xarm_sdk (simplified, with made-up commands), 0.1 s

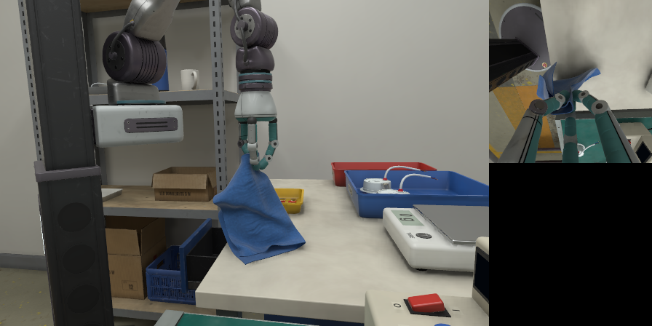R 186 -281 903, 0 1 -100, 21 -98 -1, 1, tips 0 -8 124, 7 4 125, -5 3 124. Camera -153 -757 987, 54 83 -14, 83 -55 -3
arm.set_servo_cartesian([186.4, -280.7, 902.9, -179.6, 0.1, 12.0])
arm.set_gripper_position(9)
arm.move_thumb(0.0, -8.2, 124.3)
arm.move_index(6.9, 4.0, 124.6)
arm.move_middle(-5.0, 2.9, 124.3)

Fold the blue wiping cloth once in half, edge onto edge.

arm.set_servo_cartesian([183.8, -293.7, 943.7, -179.6, 0.0, 13.5])
arm.set_gripper_position(356)
arm.move_thumb(0.0, 24.1, 97.8)
arm.move_index(-28.9, -16.9, 83.0)
arm.move_middle(32.5, -18.8, 80.7)
